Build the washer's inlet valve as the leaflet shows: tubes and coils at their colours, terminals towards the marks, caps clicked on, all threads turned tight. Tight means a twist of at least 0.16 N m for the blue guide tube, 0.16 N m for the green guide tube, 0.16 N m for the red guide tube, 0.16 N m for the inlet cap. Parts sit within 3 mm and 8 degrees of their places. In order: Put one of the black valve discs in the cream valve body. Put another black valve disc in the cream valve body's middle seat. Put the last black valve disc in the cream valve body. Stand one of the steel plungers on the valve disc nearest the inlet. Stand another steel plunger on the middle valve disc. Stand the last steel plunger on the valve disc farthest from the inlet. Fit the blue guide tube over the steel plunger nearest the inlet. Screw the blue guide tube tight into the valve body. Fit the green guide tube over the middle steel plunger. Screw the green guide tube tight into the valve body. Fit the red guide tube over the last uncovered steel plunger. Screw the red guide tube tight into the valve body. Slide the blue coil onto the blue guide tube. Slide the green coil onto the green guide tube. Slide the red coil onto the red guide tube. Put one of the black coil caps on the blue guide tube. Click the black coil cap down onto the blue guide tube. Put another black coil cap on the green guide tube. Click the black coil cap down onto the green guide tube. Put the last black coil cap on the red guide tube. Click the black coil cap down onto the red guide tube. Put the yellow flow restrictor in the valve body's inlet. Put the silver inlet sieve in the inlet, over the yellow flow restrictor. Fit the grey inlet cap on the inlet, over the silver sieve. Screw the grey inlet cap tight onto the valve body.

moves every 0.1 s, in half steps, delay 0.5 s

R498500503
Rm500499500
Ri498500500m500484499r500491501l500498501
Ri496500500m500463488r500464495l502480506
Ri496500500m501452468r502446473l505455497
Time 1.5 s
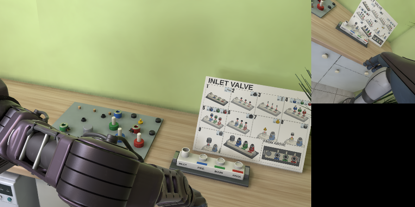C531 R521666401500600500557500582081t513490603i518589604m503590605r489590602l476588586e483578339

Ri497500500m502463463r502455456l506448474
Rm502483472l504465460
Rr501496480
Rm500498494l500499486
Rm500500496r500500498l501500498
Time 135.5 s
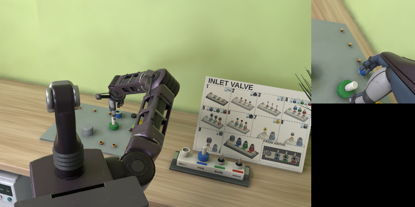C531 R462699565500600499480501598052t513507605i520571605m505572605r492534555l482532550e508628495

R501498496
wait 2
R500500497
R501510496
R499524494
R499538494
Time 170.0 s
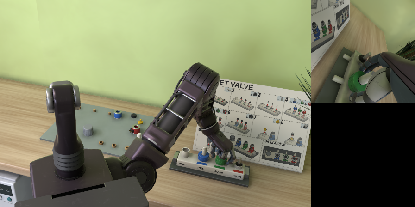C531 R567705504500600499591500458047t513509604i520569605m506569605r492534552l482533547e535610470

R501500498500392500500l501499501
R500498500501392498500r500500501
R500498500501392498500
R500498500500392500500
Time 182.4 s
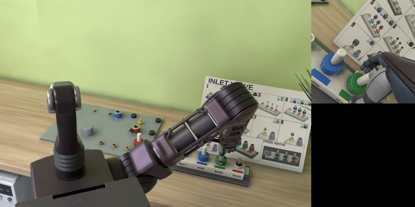C531 R567702505500600500528500596056t512504604i520572605m505574605r492534552l482533546e551609440

R403486541500476500500l500500501
R399494540500474500500
R399498540500474500500
R398502542500476500500
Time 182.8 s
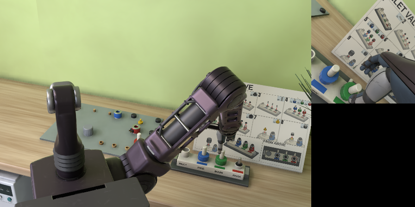C531 R562689506500600500523500597053t513506605i520572605m505572606r492534554l482532548e542599440

R398504542499476502500
R398506542500474503500
R401506541502474501500
R409508537502478501500
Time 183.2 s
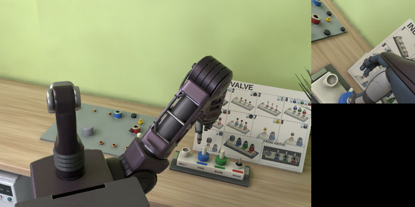C531 R543687515500600500506500600052t513507604i520572605m505572606r492534555l482532549e534595446

R416510533502480501500
R416514533502480501500
R414518534502478501500
R416522533502478501500e485528548
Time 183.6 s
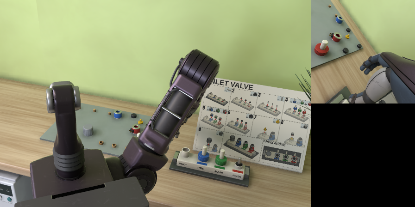C531 R522688524500600499488501599052t513507604i520572605m505572606r492534556l482532549e528595455

R430526528502482501500e495532544
R451528519502486501500e509536536
R473530510500490500500e523538526
R488522503500494500500e525530516
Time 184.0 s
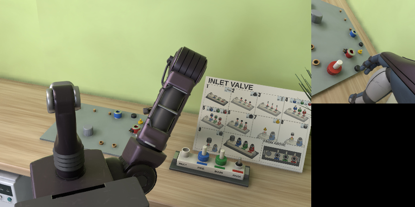C531 R504691531500600499473501596052t513507604i520572605m505572606r492534556l482532549e522597465

R496512499e515516506
Re507506500
R498498499502500501500
hold
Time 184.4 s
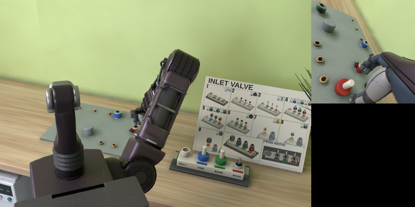C531 R491697537500600500461500592052t513507604i520572605m505572606r492534556l482532549e519603474

hold
R500512497
R499526494e525528510
R501540496e534542515
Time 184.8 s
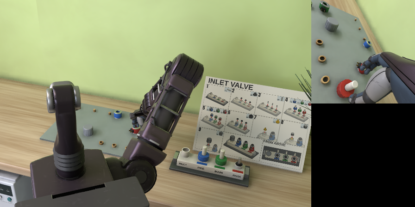C531 R490699537500600499460501592052t513507604i520572605m505572606r492534556l482532549e522606476

R500546497e538552515
R500548497e537556514
R500542497e531552512
R500528497
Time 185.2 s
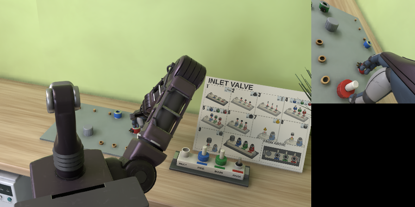C531 R490701537500600500460500591052t513507604i520572605m505572606r492534556l482532549e524608476

R498518499
hold
hold
hold
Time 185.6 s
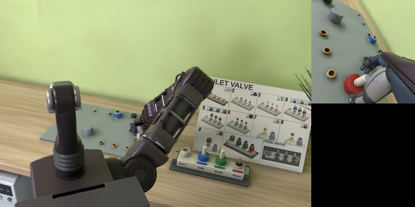C531 R491710537500600500460500591052t513507604i520572605m505572606r492534556l482532549e531618479

hold
hold
R498500496
R499500494
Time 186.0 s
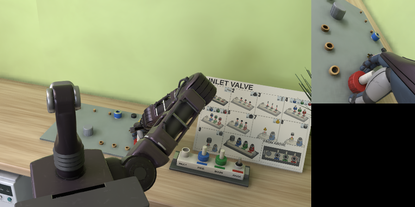C531 R490713537500600500460500592052t513507604i520572605m505572606r492534556l482532549e534623481

hold
R500498497
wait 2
Rt500505500i500495500m500495500
R497498500
R497498500500502500500t500505500i500495500m500495500
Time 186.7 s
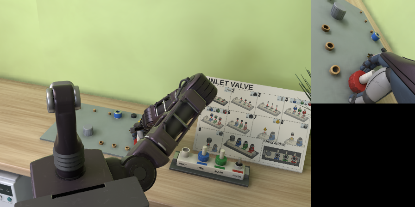C531 R491714536500600500460500592052t513507604i520572605m505572606r492534556l482532549e534623480

Rt500504500i500495500m500495500
R498500499t500504500i500495500m500494500
Rt500504500i500495500m500494500
R498498499500502500500t500504500i500495500m500494500
R498496499t500499500i500495500m500499499
R500484497t500501500i499500500m500498499
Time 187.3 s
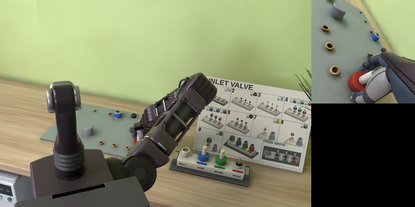C531 R490713536500600500460500592044t513511605i520567605m505567606r492534556l482532549e534623480

R504468495t500510498i499497499m500495498r500500499l500501500
R520452490t501520496i499494499m500492498r500500497l501501498
R540442482500502500500t502523495i499491498m500490497
R564440473i499491498m499489497
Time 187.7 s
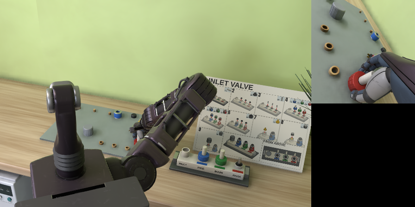C531 R491713537500600500461500592036t513514605i520562605m505562606r492534556l482532549e534623481

R583444464i499489497m499487496r500500498l500500498
R595452461500502497500t501521495r500500498
R599460459500504497500i499490498r500500498l500500498
R602466458498504499500m500489496r500500498l500500498
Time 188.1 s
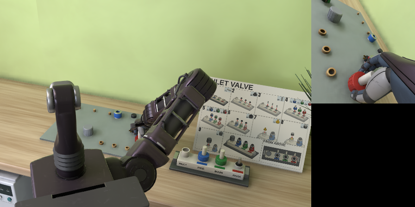C531 R492708536500600500461500592034t513515604i520561605m505561605r492534555l482533549e533617478

R605470458e503474455
R607474454498502499500r500500498l500501498
R607478454e523494458
R606482456500504497500e527502463
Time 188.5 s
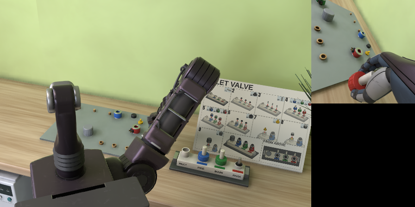C531 R508696529499600500462500593032t513515604i520560605m505561605r492534552l482533546e531603466

R606484456m500489497r499501499l500501499e527506470
R606488456498502499500e525510479
R608490457498502499500e527516483
R608494457
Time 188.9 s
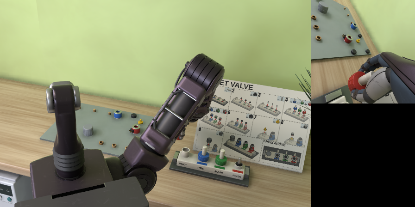C531 R530690521499600500464499593032t513515604i520560605m505561605r492533550l482533544e533598455

R605498458498504499500r500501499
R593504461
R578510468
R555520478
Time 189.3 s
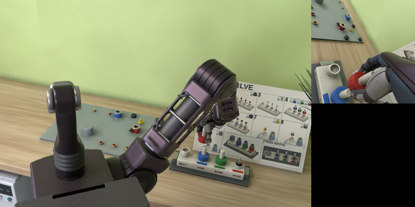C531 R552687512499600501466499594032t513515604i520560605m505561605r492534548l482535543e538598448

R532528486
R512526494
R501520498
R497514500
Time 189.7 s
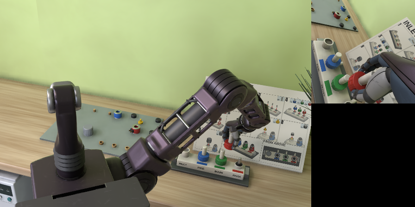C531 R574686503499600500468500595032t513515604i520560605m505561606r491535547l482535543e545604445

R497510500
R497504500
hold
hold
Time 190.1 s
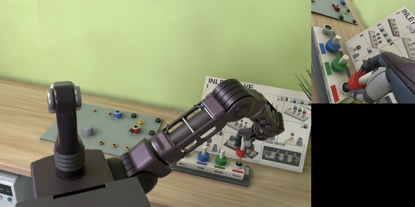C531 R583691500499600500468500595032t513515604i520560605m505561606r491535547l482535543e550609445

hold
R497498500500502500500
hold
R496500502503500500500
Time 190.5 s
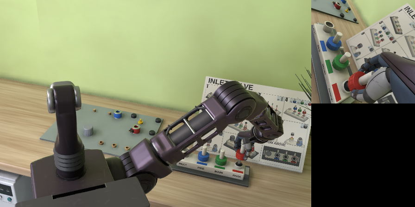C531 R583694500500600500468500595032t513515604i520560605m505561606r491535547l482535543e551611445

R494502501506500499500
R494506501
R497508500
R497514500
R497518500
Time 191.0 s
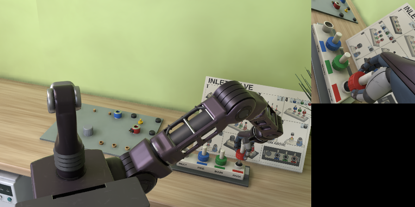C531 R583694500500600500469500595032t513515604i520560605m505561606r491535547l482535543e551611445

R497522500
R497526500
R498522499
R497516498
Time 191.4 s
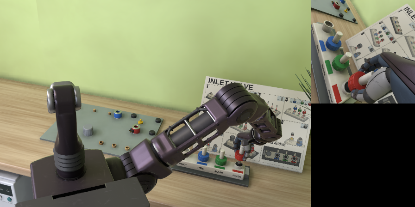C531 R582695500500600502469498595032t513515604i520560605m505561606r491535547l482535543e552611444

R497508498
R497506500
R498506503
R499506504
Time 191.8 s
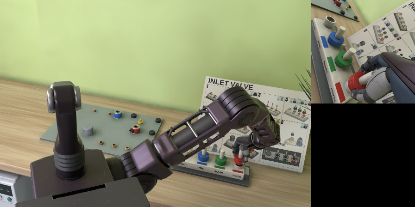C531 R582700500500600502469498595032t513515604i520560605m505561606r491535547l482535543e554614444

R499506502
R498504499
R497502498
hold
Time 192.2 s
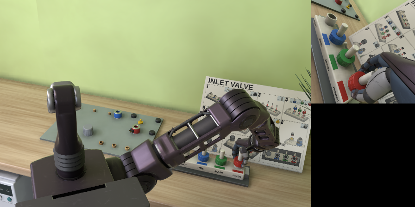C531 R582702500500600502469498595032t513515604i520560605m505561606r491535547l482535543e555616444

hold
R498498499500530500500
R497498500502562501500t501522494i499489497m499487495r500501499
R497498500502588501500
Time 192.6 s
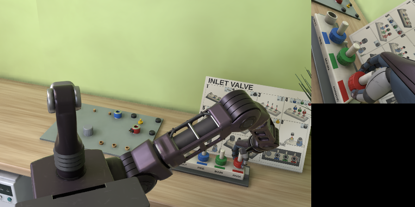C531 R582704500500600502469498595032t513516604i520561605m505561606r491535547l482535543e555617444

R499498502500600503500
R498498499500608503500
R497498498500610503500t504523494m500488496e526528450
R497498498500608503500
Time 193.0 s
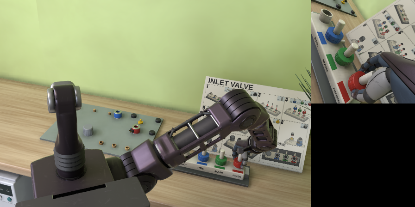C531 R582704500500600502483498598032t512516604i521560605m506561606r491535547l482535543e555616444

R497498500499608502500
R496498502499608502500
R496498502499608502500
R497498500499610502500e499532569
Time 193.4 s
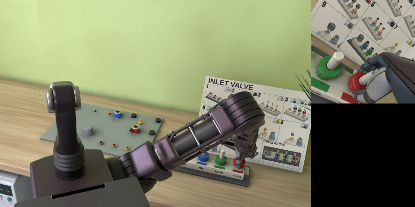C531 R582704500500600503552498585032t510516604i521560605m504561605r492536547l482535543e555613435

R497498500500606503500e483514581
R497498500500596500500e473502582
R497498500500578500500e471502570
R496498502502546501500
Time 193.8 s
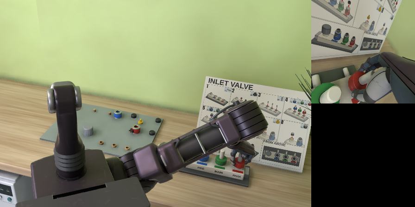C531 R583704500499600502597500524032t512516604i521561605m505561605r492536547l482535543e558619436

R497498500502516501500
hold
hold
Rt504522494i497488497
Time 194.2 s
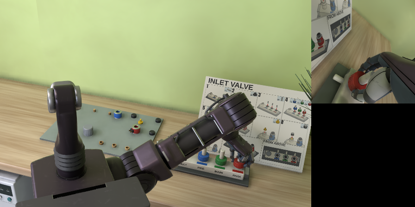C531 R583704500500600502589501454032t512516604i521561605m505561605r492536547l482535543e555622452

R497498500500500500500
Rt502511498i498494499m500493498e497498508
Rt499500500i501500500m501500500
R496498502500484500500t499498500i501502500m500502500e488484506
R496498502500458500500t499496500i501504500m500504500
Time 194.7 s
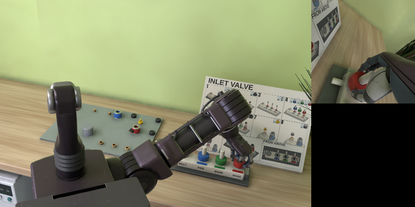C531 R582704500500600502582501442032t512516604i521561605m505561605r492536547l482535543e553622456

R497498500501430498500t500493500i500507500m500507500r500500501l500500501e490464476
R498498499501410498500t500494500i499507500m500507499r500498505l501498502
R500498497500398497500t500497500i499504500m501504499r500499504l500498504
R497498498500396497500i499501500r500498504l500499503
